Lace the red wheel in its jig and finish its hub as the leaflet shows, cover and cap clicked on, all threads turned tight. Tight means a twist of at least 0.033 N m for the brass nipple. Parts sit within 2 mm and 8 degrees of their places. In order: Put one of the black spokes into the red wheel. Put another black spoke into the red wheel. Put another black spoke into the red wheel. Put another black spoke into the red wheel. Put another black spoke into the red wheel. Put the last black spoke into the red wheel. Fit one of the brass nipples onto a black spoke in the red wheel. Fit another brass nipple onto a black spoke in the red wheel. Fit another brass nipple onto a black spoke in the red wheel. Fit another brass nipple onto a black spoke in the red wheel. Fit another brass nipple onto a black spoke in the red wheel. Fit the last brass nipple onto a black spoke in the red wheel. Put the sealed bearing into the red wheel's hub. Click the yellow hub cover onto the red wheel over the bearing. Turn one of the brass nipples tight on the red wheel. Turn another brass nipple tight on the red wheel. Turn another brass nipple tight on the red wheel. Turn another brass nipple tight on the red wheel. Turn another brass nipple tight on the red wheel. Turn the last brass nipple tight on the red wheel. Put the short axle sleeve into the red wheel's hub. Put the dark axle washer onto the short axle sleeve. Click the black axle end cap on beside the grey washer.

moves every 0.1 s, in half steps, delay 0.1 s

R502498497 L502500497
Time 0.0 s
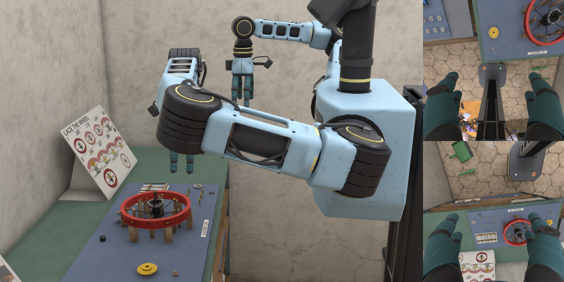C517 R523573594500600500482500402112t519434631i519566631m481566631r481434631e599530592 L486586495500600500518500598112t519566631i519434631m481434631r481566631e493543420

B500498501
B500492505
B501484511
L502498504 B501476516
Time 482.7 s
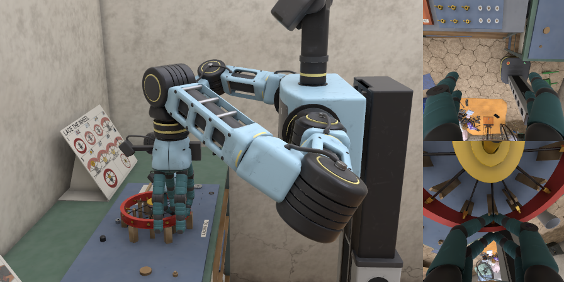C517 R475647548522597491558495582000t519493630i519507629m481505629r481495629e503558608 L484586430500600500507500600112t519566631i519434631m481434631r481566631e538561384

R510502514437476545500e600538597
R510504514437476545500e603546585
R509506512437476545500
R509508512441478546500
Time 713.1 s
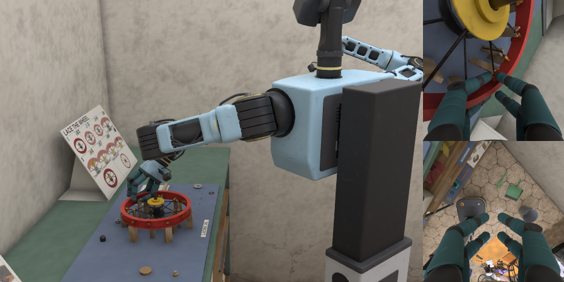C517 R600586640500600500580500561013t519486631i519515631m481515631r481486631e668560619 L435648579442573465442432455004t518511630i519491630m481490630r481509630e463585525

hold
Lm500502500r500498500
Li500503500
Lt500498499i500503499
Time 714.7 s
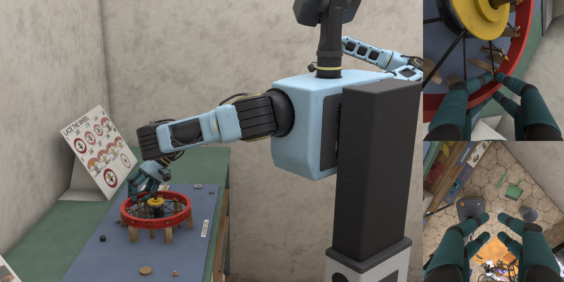C517 R600586640500600500580500561013t519486631i519515631m481515631r481486631e668560619 L435648578442573465442432455001t518509630i519492630m481493629r481505629e463585525

L497498493515494491500t500494498e489490479
L495496492532490482500r500493497
L494494491549484474500t500493498i500510496m500509497r500492497
L491494488562480465500t500491496i500512494m500511495r500489495
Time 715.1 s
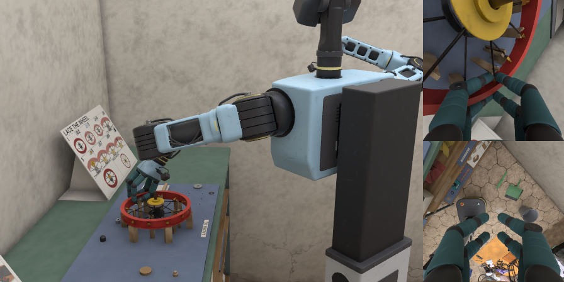C517 R600587640500600500580500561013t519486631i519515631m481515631r481486631e668560619 L435648578448580471440441446000t518509630i519493630m481493629r481505629e462584521

L491494485565476460500t500489495i500514492m500513493r500487493
L491496485566476458500t500488494i500517491m500516491r500485491
L491496485566476458500t500487494i500519490m500518490r500483490
L491498485566476458500t500486493i500521488m500520489r500481489
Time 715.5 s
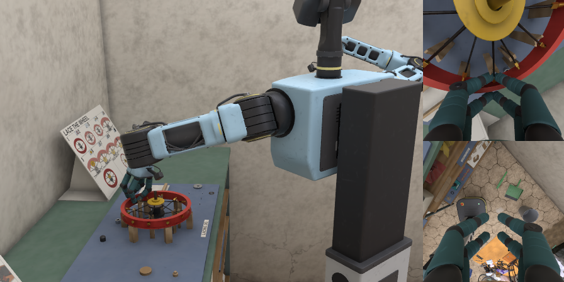C517 R600586640500600500580500561013t519486631i519515631m481515631r481486631e668560619 L434648577471596499440480422000t518508630i519493629m481494629r481505629e458582505

L492500483565476456500
L492502483565476456500
L493504484565476456500
L493506484563474455500
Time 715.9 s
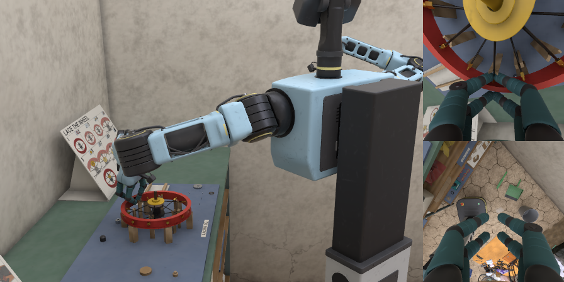C517 R599586640500600500580500561013t519486631i519515631m481515631r481486631e668560619 L433648576494594533453526416000t518508629i519493630m481494629r481504629e458580488

L495508485563476452500
L494508487557478458500
L493508489547482466500
L495506490534486476500
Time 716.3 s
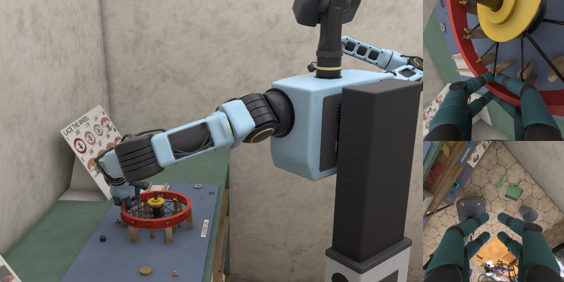C517 R599586639500600500580500561013t519486631i519515631m481515631r481486631e667560619 L433648574511577563476564427000t518508629i519493630m481494629r481504629e461579477

hold
L499502497502498501500
L502500501485506512500t501488494i500523487
L503498502475510522500
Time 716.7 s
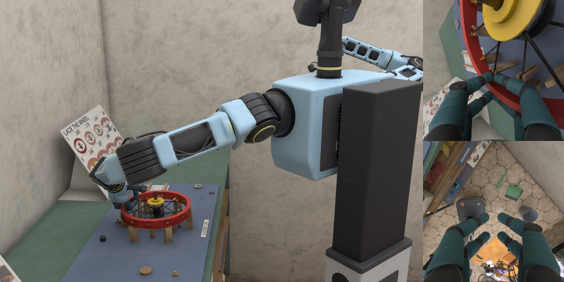C517 R600586640500600500580500561013t519486631i519515631m481515631r481486631e667560619 L432648574512570570483571432000t518507629i519493630m481494629r481504629e462580475

L502496504468512525500t501490495i499520489m500516491r500484491
L503496502472510523500t500495498i499513494m500509496r500491496
L502498501483506516500t500497499i499510495m500506497r500494497
Lt500496498i499512494m500508496r500492496
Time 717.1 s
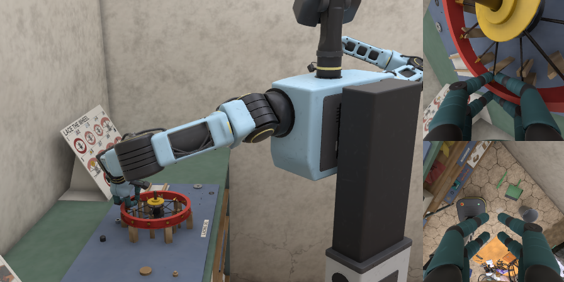C517 R600586640500600500580500561013t519486631i519515631m481515631r481486631e667560619 L432648575506583556469555422000t518508630i519492630m481493629r481505629e461579478

Lt500493498i499514493m500511495r500489495
L499500497t500492496i499517491m500513493r500487493
Lt500490496i499519490m500516492r500485492
Lt500492496i500516492m500513493r500487493
Lt500498499i500505498m500504498r500496498
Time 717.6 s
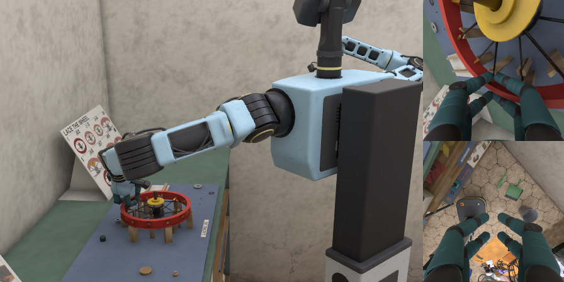C517 R600586640500600500580500561013t519486631i519515631m481515631r481486631e667560619 L432648575505583555468554422000t518508630i519492630m481494629r481505629e461579478

Lt500502500i500499500m500498500r500501500
Lt500503500i500498500m500497500r500502500
Lt500502500r500502500
hold
L503498499497502501500
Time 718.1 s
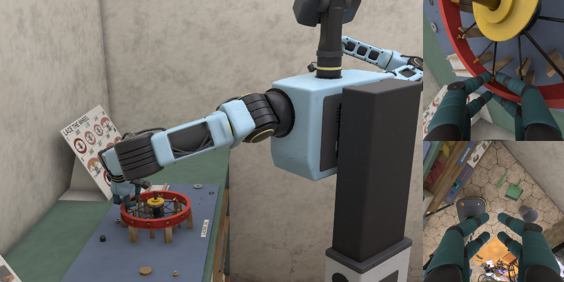C517 R599586639500600500580500561013t519486631i519515631m481515631r481486631e667560619 L432648574505583555468554422005t518510630i519489631m481491629r481507629e461579478

L504494498490504508500
L506488499478508517500t500501500i500499499m500499500r500502500
L511486505455518531500e486494541
L514484511433526548500r500501500
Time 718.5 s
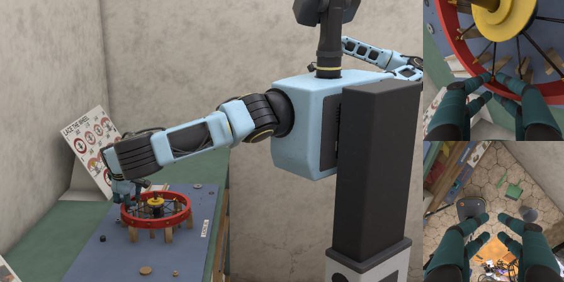C517 R599586639500600500580500561013t519486631i519515631m481515631r481486631e667560619 L433647574502588548463545419006t518511630i519488630m481490629r481508629e460578480

L514488518414534559500t500501500i500499500m500499500r500503500
L513492525404536567500t500503501i500498501m500497501r500503501
L513498525401536568500t500499500i500502500m500502500r500499500
L512504522403534565500t500502501i500498501m500497501r500503501
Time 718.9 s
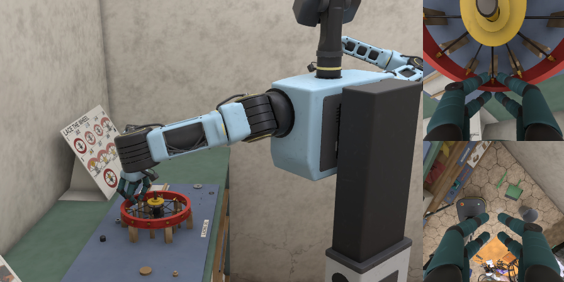C517 R599586639500600500580500561013t519486631i519515631m481515631r481486631e667560619 L434647576480598511442497419008t518512630i519488630m481489630r481510629e457580495

L509506515417528554500t500499499i500503499m500502499r500498499
L505508510434522542500t500502501i500498501m500498501r500503501
L502508504457514527500t500498499i500503499m500503499r500497499
L500506500473510516500t500498501i500501501m500501501r500500501
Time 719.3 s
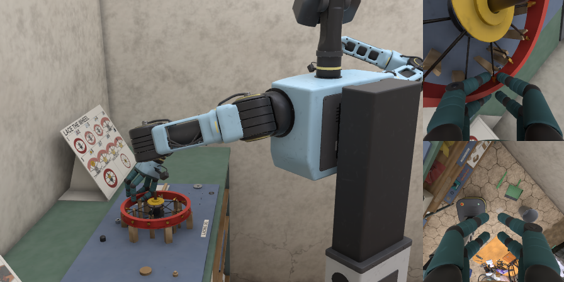C517 R600587640500600500580500561013t519486631i519515631m481515631r481486631e667560619 L435648578448581471440442445008t518513630i519488630m481489630r481511630e461584519

Lt500499500i500503500m500502500r500498500
Lt500499500i500503500m500502500r500498500
Lt500498499i500504499m500503499r500496499
hold
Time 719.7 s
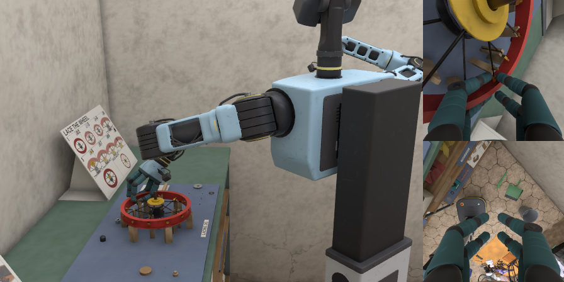C517 R600586640500600500580500561013t519486631i519515631m481515631r481486631e668560619 L435648578442573465442432455005t518511630i519490630m481490630r481509630e463585525

hold
Lm500502500
hold
hold
Lt500496499i500506497m500505498r500495498
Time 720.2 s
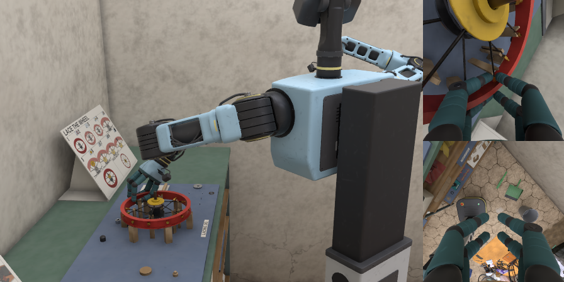C517 R600586640500600500580500561013t519486631i519515631m481515631r481486631e668560619 L435649578442573465442432455003t518510630i519492630m481493630r481507629e463585525

Lt500494498i500508496m500507496r500493497
L499500497507498497500i500509496m500507496
L498498496517494492500m500507497r500492497
L497496493532488482500m500507497
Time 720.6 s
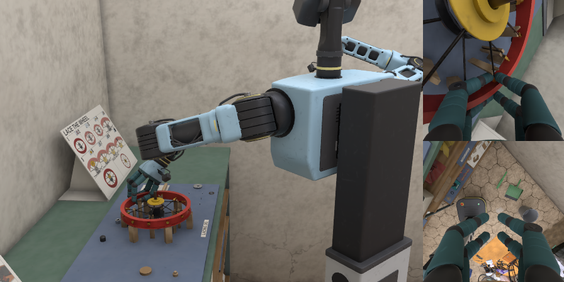C517 R600586640500600500580500561013t519486631i519515631m481515631r481486631e668560619 L435649578443575466441435452000t518509630i519493629m481494629r481506629e462585523

L495494490548484471500
L491492488560480464500t500494497i500509496m500509496r500492496
L491492485564478462500t500491497i500511495m500511495r500489495
L491494485565476460500t500490496i500513494m500514493r500487493
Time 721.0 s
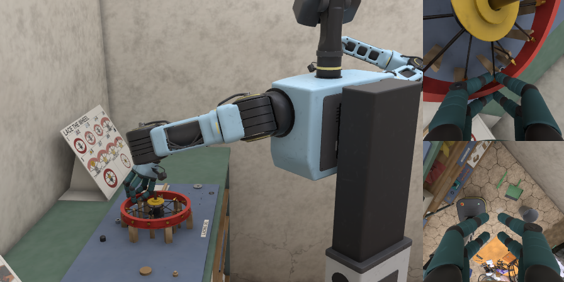C517 R600586640500600500580500561013t519486631i519515631m481515631r481486631e668560619 L434648578459590484438459433000t518509630i519493629m481494629r481505629e459583513

L491496485566476458500t500489495i500516492m500516492r500485492
L491498485567476457500t500488494i500519490m500518490r500483490e499482398
L492500483565474456500t501487493i500521488m500520488r500481488
L493502484563474455500
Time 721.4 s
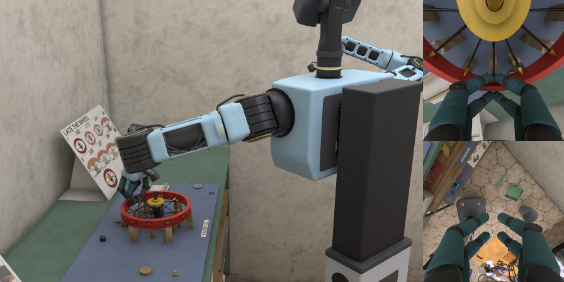C517 R600586640500600500580500561013t519486631i519515631m481515631r481486631e668560619 L433648576482597516445503417000t518508629i519493630m481494629r481505629e458581495

L493504484563476455500
L493504484563476455500t500488494r500481489
L495506485563476455500
L494506487557478458500
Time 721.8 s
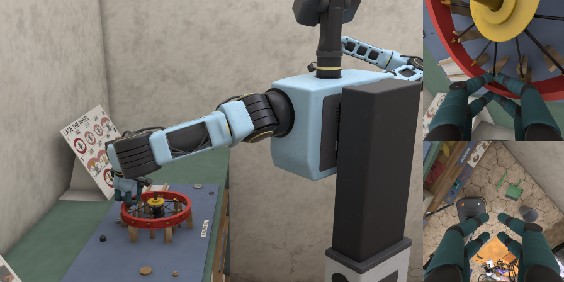C517 R599586639500600500580500561013t519486631i519515631m481515631r481486631e668560619 L433648575506584553467552421000t518508629i519493630m481494629r481505629e460579479

L493506489547482466500
L495506490534486476500
hold
L499502497501500498500
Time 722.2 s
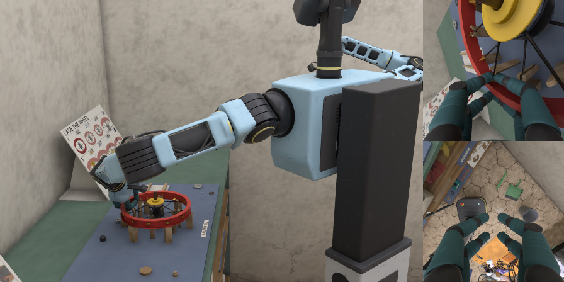C517 R600586639500600500580500561013t519486631i519515631m481515631r481486631e667560619 L432648574513569571484572433000t518508629i519493630m481494629r481505629e462580475

L503502499485506512500
L503498502475510522500
L503496502470512526500
L502496501472510523500t500493497i500515492m500513493r500488493
